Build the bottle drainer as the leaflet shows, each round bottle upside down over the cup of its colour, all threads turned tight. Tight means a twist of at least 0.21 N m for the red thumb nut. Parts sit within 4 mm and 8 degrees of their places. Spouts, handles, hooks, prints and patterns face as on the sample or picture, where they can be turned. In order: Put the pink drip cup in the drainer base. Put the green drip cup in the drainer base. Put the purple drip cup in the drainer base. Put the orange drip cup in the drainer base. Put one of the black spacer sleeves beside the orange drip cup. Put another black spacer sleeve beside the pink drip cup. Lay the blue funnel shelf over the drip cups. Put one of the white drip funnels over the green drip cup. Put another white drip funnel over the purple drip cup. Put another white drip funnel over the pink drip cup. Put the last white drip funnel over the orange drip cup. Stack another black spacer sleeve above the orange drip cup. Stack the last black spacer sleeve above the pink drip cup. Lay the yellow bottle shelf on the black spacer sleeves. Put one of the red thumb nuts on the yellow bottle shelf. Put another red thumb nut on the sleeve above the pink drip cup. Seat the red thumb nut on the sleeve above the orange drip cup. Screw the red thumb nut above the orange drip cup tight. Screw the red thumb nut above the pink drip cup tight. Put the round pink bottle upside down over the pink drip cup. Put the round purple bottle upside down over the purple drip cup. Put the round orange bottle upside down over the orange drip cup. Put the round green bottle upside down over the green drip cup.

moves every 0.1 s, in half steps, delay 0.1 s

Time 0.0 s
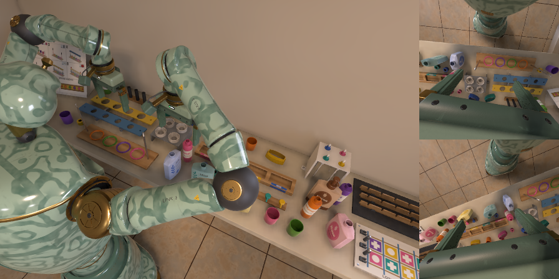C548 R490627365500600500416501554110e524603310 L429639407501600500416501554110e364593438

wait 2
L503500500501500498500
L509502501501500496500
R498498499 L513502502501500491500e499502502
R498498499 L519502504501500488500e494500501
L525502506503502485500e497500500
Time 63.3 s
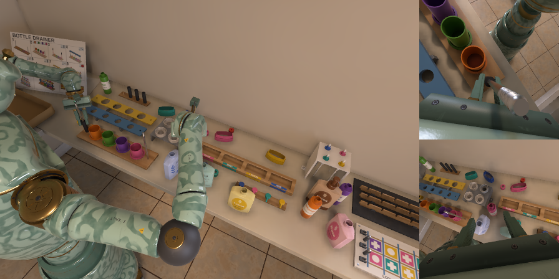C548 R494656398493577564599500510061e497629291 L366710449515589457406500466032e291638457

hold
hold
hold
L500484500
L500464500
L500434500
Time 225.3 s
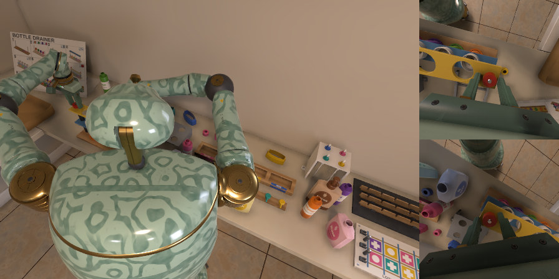C548 R448682412500600500408500462038e519612404 L368681451501600501405501532039e357626379

R500498500500438500500 L500500500500438500500
R501498498500472500500 L500500500500472500500
hold
R501500498500500500500 L501498498
R500500500500500500477 L501498498500500500476
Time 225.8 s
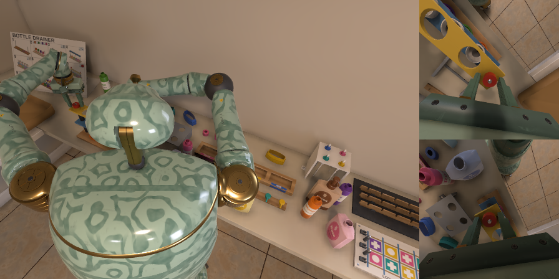C548 R448682412500600500434501425038e518611403 L368681451501600500401501486039e357627379

hold
hold
hold
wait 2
R500500500500532500500 L503498500500532500500
R500500500500566500500e500508503 L503498500500566500500
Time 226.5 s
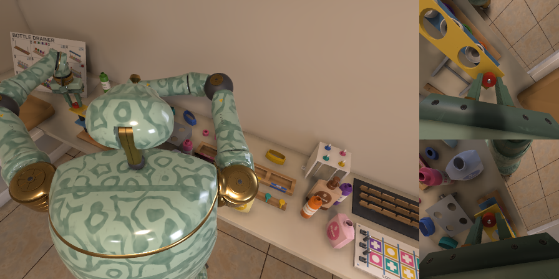C548 R448682412501600500435500424029e518611403 L367681451501600500401501486028e357627379

R500500500500588500500 L503498500500590500500
R500500500500600500500 L503498500500602500500
R502500501500608500500 L503498500500608500500
R502500501500608500500 L503498500500608500500
R502500501500608500500 L503498500500608500500
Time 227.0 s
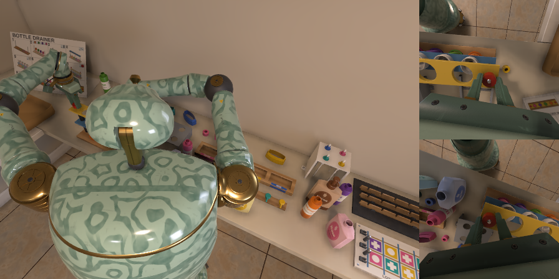C548 R448682412501600500400501497029e518613404 L367681451501600500422501563028e357625379

R503500500500608500500 L503498500500608500500
R503500500500606500500 L503498500500606500500
R504500501500606500500e503514507 L503498500500606500500
R504500501500608500500 L503498500500606500500
R506500499500608500500 L503498500502608501500
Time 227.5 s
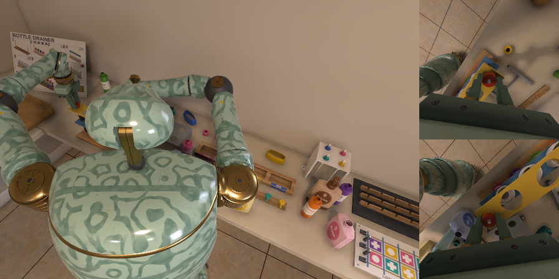C548 R447682412500600500444500583028e519615405 L367682450501600500513500599028e358624379

R506500499501608498500 L502498501502608501500
R504500498501608498500 L502498501500608500500
R504500498500606500500 L502498501500608500500
R504500498500608500500 L502498501500608500500
R505500496498608499500 L502498501502608501500
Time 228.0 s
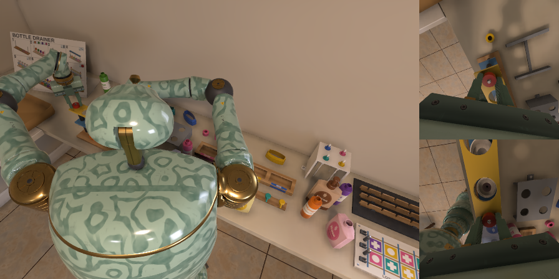C548 R447682413500600500541500591028e520618406 L367682450501600499591499542028e358623379

R505500496498608499500 L502498501502608501500
R505500496498608499500 L503498502500608500500
R503500495498606499500e499520504 L503498502500606500500
R503500495498608499500 L503498502503608500500
R503500495500608500500 L504498501501608498500
